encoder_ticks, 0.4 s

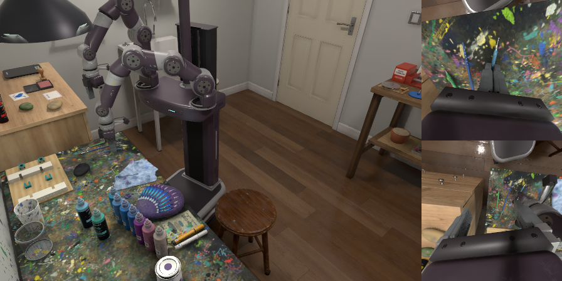R joints 11 0 13 125 0 42 -11, 331 -242 223, 0 0 -100, 0 100 0, 94. L joints -43 53 12 85 0 31 8, 389 -119 12, -1 1 -100, 58 81 0, 6. Torso joints 648. Base. Camera 1038 945 829, -67 -49 -56, -59 81 0
2173,2048,2199,3473,2048,2522,1923,94,1558,2648,2188,3012,2048,2397,2135,6,648,0,0,2048

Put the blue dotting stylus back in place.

2172,2047,2199,3474,2048,2521,1924,94,1559,2626,2185,3024,2045,2411,2136,0,649,0,0,2048
